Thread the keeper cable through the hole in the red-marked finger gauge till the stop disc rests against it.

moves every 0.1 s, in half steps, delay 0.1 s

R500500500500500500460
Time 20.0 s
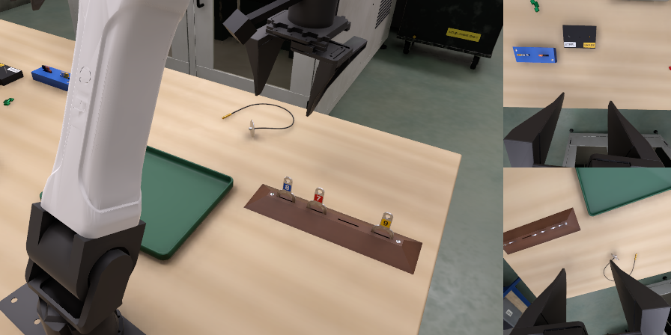C538 R519570377498600498420500559071 L400572465500600499419500559075

R496502511500504500460
R491508529500508500464
R488514551499518498500
R481520571497528500500
R476524582497536500500
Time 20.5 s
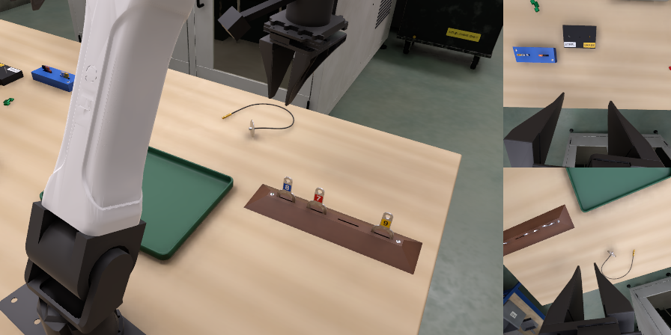C538 R517572384498600498425500566024 L400572465500600499419500559075

R475524583497540500500
R475522581497542500500
R476522575498544497500
R477528574498544497500
R476536572499544498500
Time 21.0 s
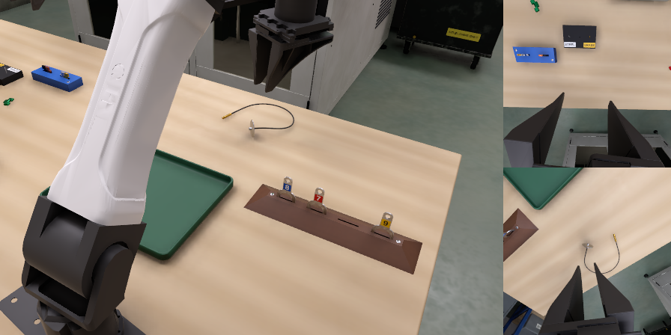C538 R512577403498600497452502588024 L400572465500600499419500559075

R476548572497542500500
R478556571497542500500
R480556564499534498500
R484544546499524498500
hold
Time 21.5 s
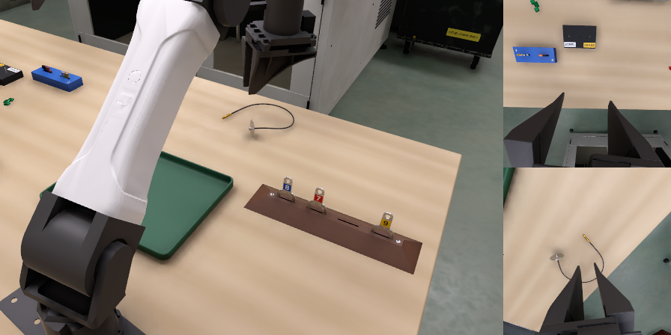C538 R508587414498600496474503597024 L400572465500600499419500559075

hold
hold
R500506507502498499500
R498512511502486496500
R498518514504472495500
R496522515502460493500
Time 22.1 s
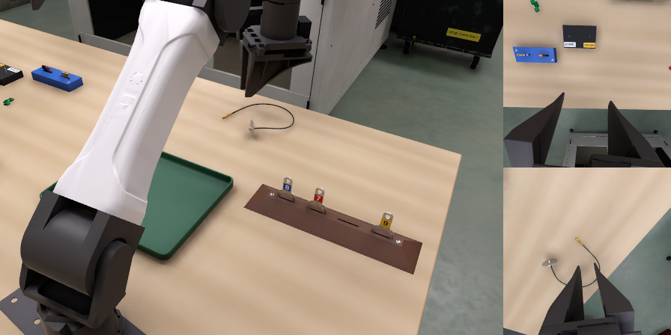C538 R507588416499600497472503596024 L400572465500600499419500559075

R499522516504456492500
R501522514503454490500
R501524514503454490500
R500534510501460492500
R499540508501468494500
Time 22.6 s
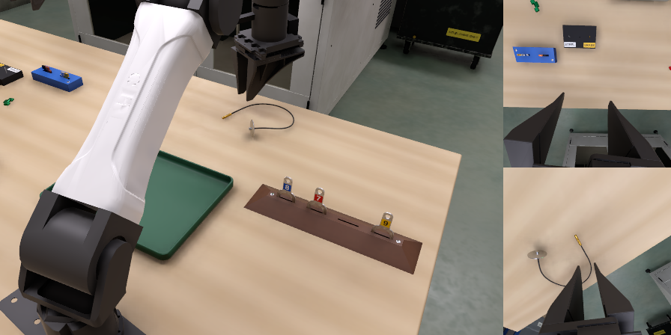C538 R507592419506600500443503582024 L400572465500600499419500559075

R498542501499480498500
R497534500499488498476
R498526497
R498518497
hold
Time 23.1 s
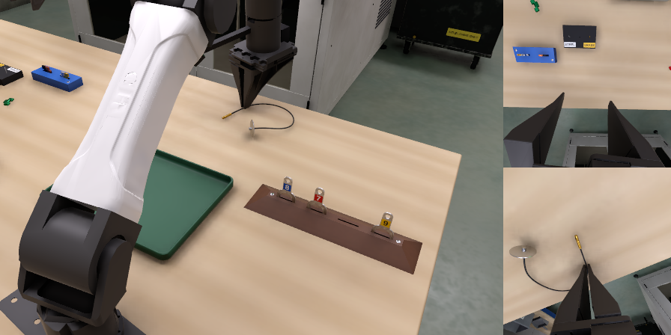C538 R507597420508600503434504575000 L400572465500600499419500559075

hold
hold
R496496498
R498472497
R509446486498494501500
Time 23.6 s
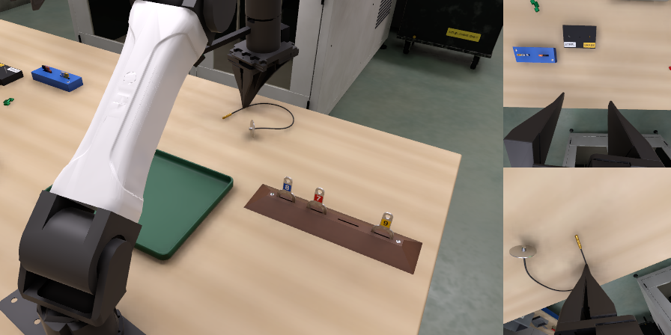C538 R507596420508600502434504575000 L400572465500600499419500559075

R523430471500488500500
R545444447500482500500
R570460426502480499500
R583478407500478500500
R587490399498476501500
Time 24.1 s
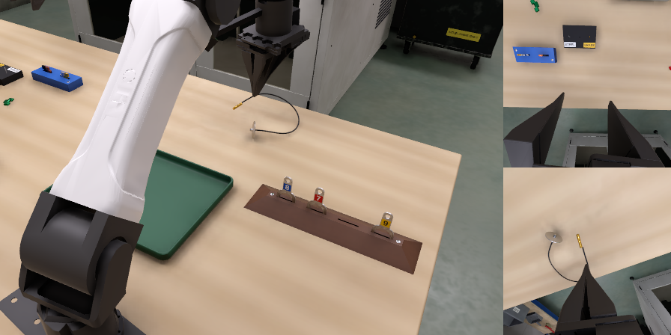C538 R516586410508600502427504568000 L400572465500600499419500559075

R585492400498476501500
R586488404501476502500
R586488404503478500500
R582492402500480500500
R560500399500486500500
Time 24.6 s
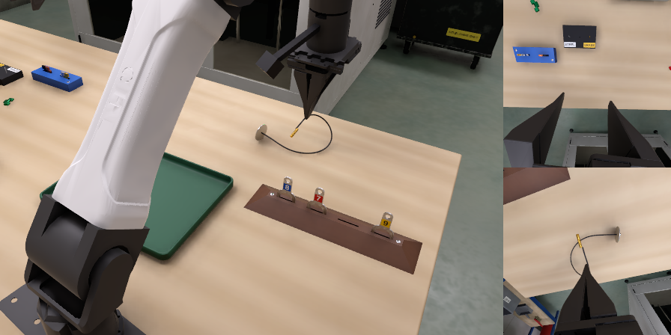C538 R536585388508600503416505554000 L400572465500600499419500559075

R534504401
R509504411
R499502431
R496500458
R495500479
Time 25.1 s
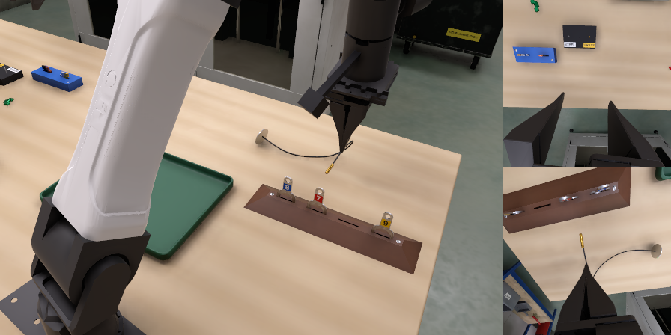C538 R540586371507600503414505551000 L400572465500600499419500559075

hold
hold
hold
hold
hold
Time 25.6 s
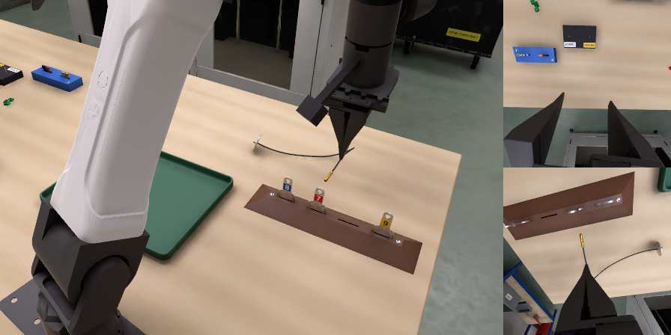C538 R540586370507600503414505551000 L400572465500600499419500559075

hold
hold
hold
hold
hold
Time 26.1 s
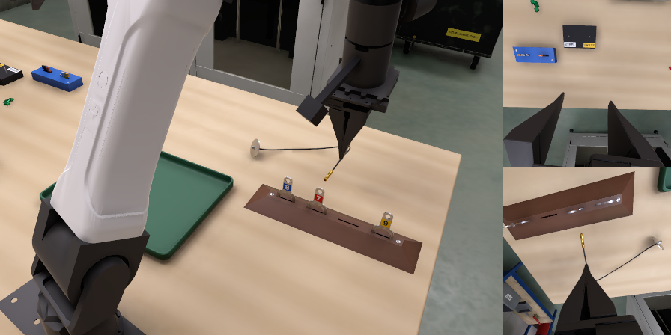C538 R540586370507600503414505551000 L400572465500600499419500559075

hold
hold
hold
R497496492
R495494484
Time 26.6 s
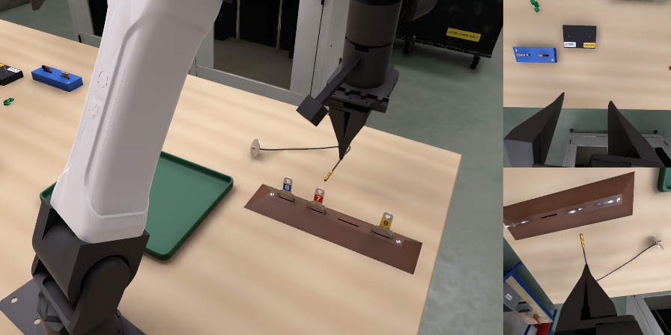C538 R540586370507600503414505551000 L400572465500600499419500559075

R492494479
R491494477
R492496479
R493496483
hold
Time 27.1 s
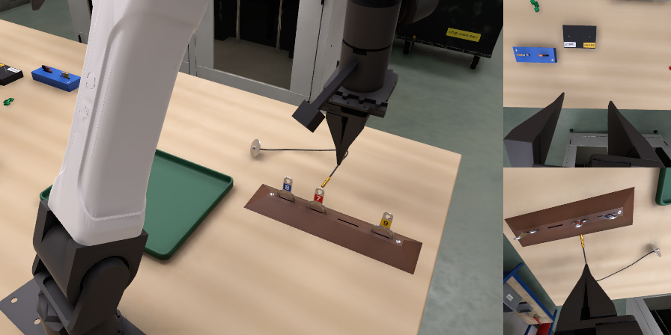C538 R538585365507600503414505551000 L400572465500600499419500559075

hold
hold
hold
R500496497
hold
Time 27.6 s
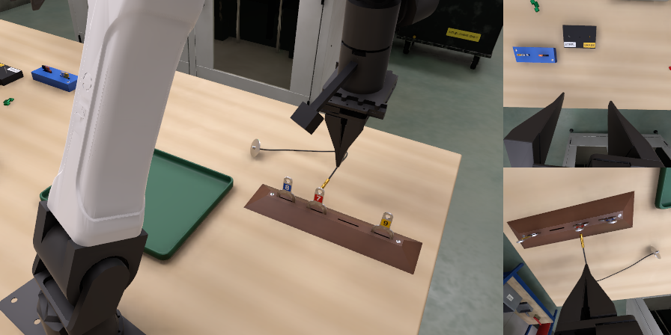C538 R538585365507600503414505551000 L400572465500600499419500559075

R498496497
R495498494
R494498489
R492498486
R488500484
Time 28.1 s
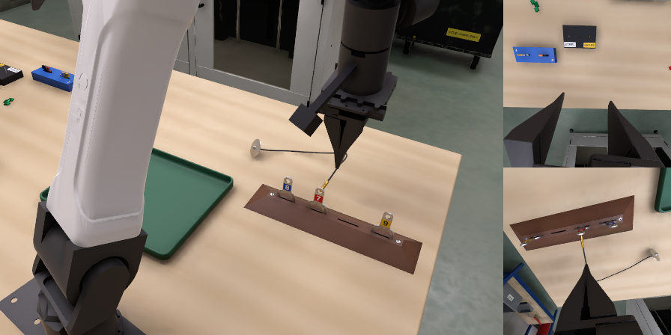C538 R537585363507600503414505551000 L400572465500600499419500559075

R486500481
R485502476
R483502473
R481502471
R480502470
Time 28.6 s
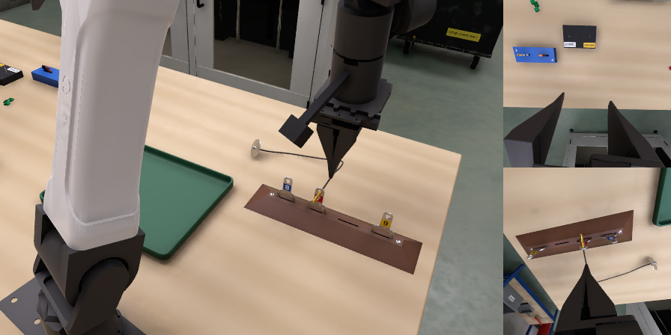C538 R534586358507600503414505551000 L400572465500600499419500559075

R483502473
R486502478
hold
hold
R499500498
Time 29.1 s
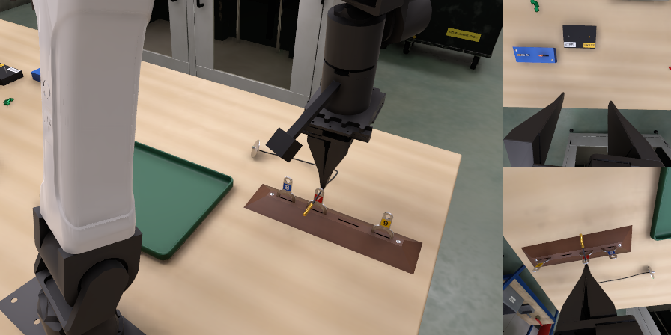C538 R532586354507600503414505551000 L400572465500600499419500559075

hold
hold
hold
hold
R500498500501498502528
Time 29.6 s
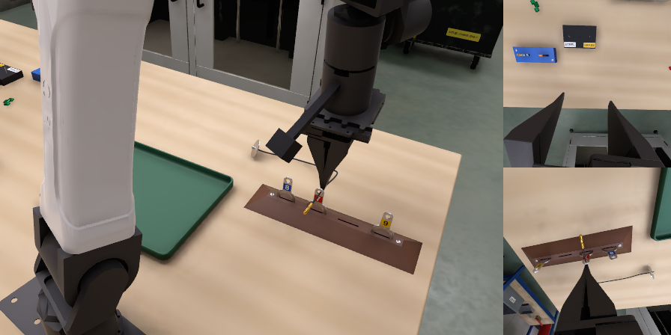C538 R532586354507600503414505551000 L400572465500600499419500559075

hold
hold
R500498500502500499500
hold
hold
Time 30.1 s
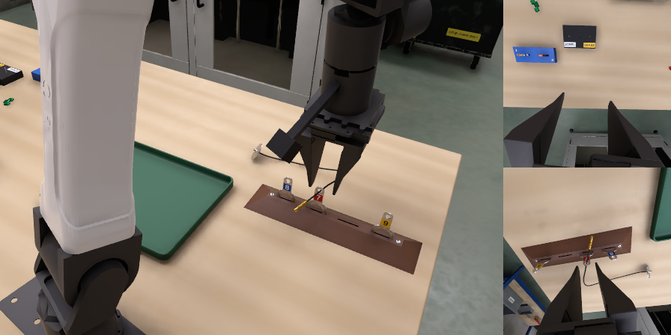C538 R531586354507600503414504551028 L400572465500600499419500559075

hold
R495488494504512499497
R490478490506522498497
R483478483509532496500
R479488481509536496500
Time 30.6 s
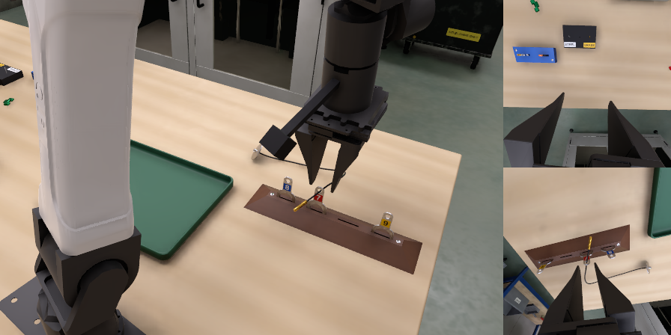C538 R530584353509599505419504559025 L400572465500600499419500559075

R473498477509540496500
R475506479509540496500
R477516482509536496500
R481524484508530497500
R487528490506520498500
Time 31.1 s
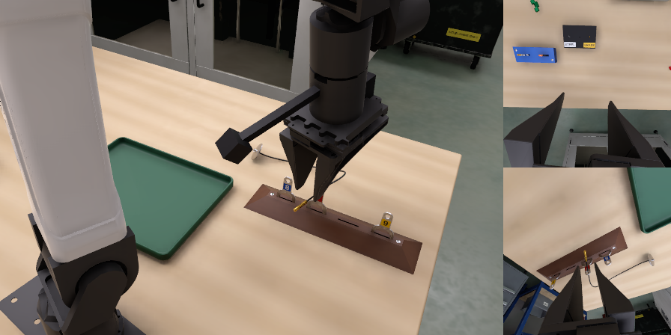C538 R525586348514599508438502579025 L400572465500600499419500559075

R492526493
R498518497
hold
hold
R500500500502502499475
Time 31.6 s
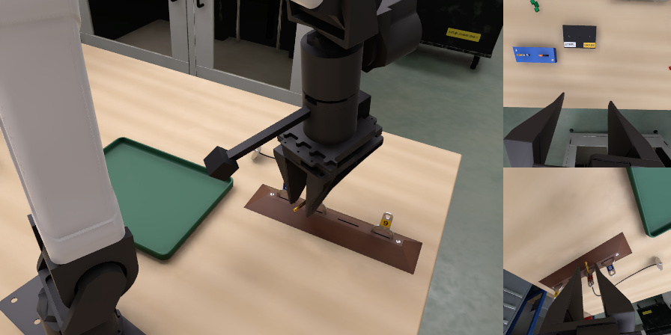C538 R525589347514599508441502581023 L400572465500600499419500559075

hold
hold
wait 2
R500500500
hold
hold
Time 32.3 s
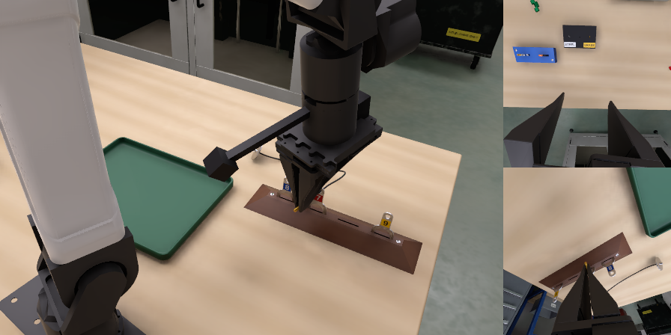C538 R524589347515599509441502581003 L400572465500600499419500559075

hold
R484500502501508502500
R466502505501516502500
R446504505501528502500
R435504506500534500500
R434502504498540501500
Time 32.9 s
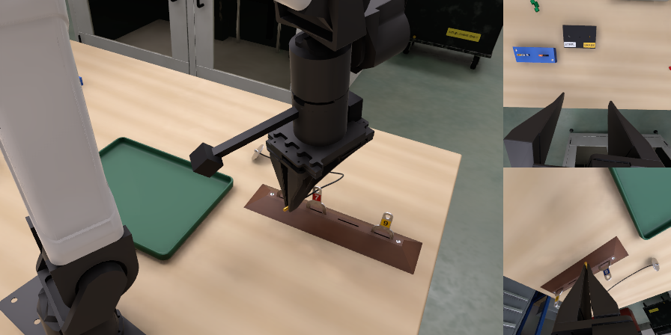C538 R519590348515599508450501587003 L400572465500600499419500559075

R437500499500542503500
R442500496500544503500
R441500491500544503500
R443500490500544503500
R442502488500544503500
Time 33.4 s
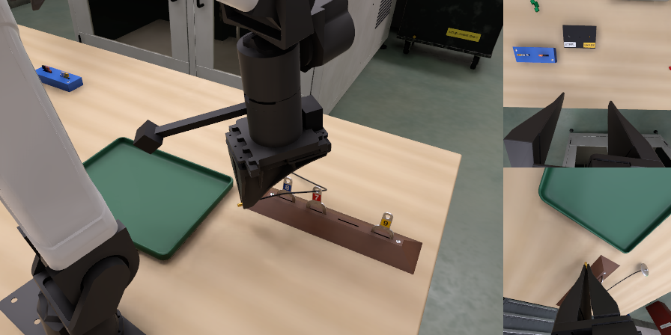C538 R506590348515599503480500598003 L400572465500600499419500559075

R442504486500542503500
R441504484497542502500
R435504483498542504500
R429506481498542504500
R421506477497536502500
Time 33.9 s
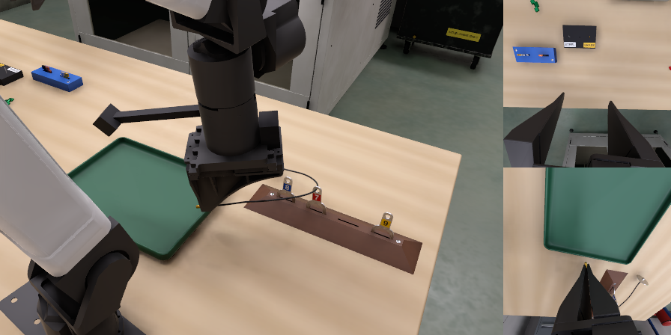C538 R494590346513599499511500599003 L400572465500600499419500559075

R415506476497528502500
R416504477498518501500
R426504480
R441504484
R455504486
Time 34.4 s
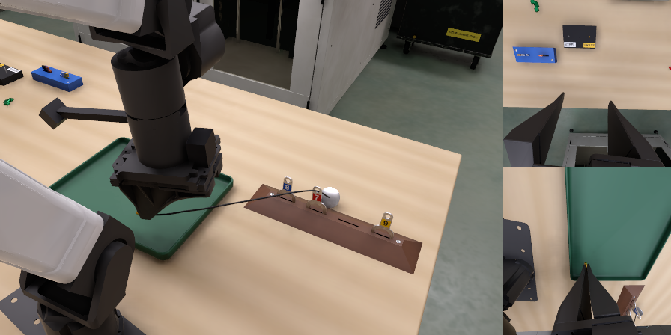C538 R477591343512599497526500596003 L400572465500600499419500559075

R472502489
hold
hold
hold
hold
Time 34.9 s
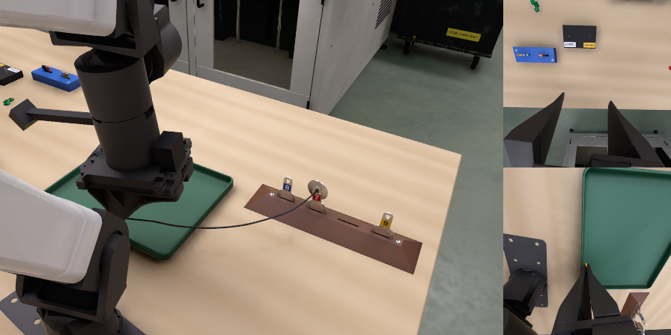C538 R473591342512599496527500596003 L400572465500600499419500559075

hold
R499502496499500498515
hold
hold
hold
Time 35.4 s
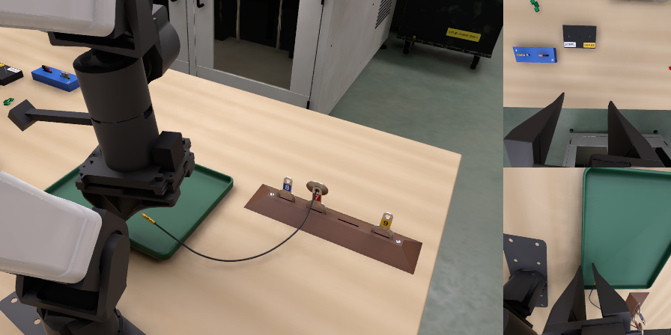C538 R473591342512599497527500596018 L400572465500600499419500559075

R501498494
R501480494
R503458498497500500527
R512432509
R518416521
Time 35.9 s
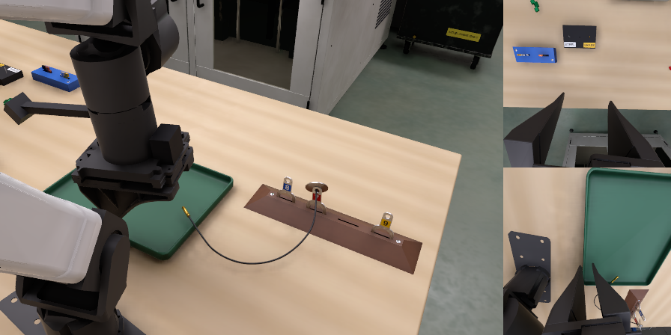C538 R473586341512599495527501596040 L400572465500600499419500559075

R522420526
R522432526
R516456518
R510478510
hold
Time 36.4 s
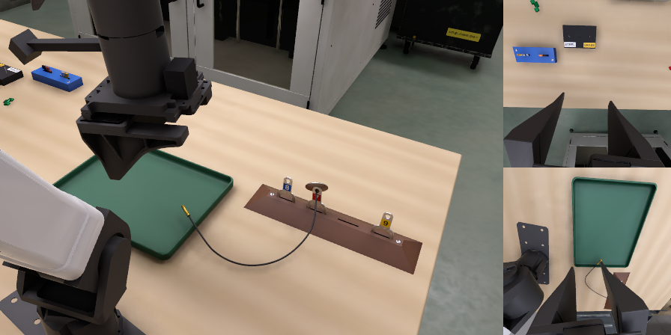C538 R476573346512599495527501596045 L400572465500600499419500559075

hold
hold
hold
hold
hold
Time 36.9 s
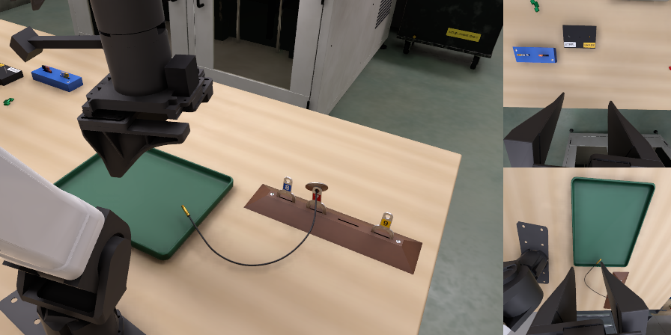C538 R476573346512599495527501596045 L400572465500600499419500559075

hold
hold
hold
hold
hold
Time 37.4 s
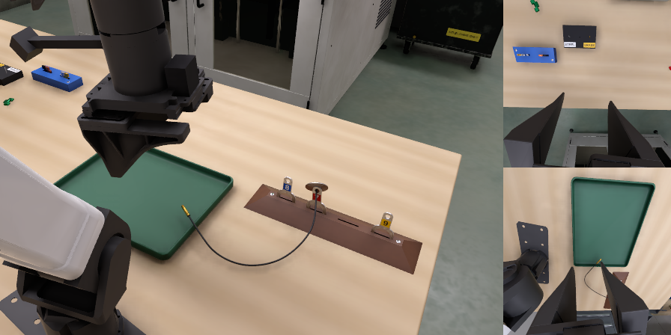C538 R476573346512599495527501596045 L400572465500600499419500559075

done
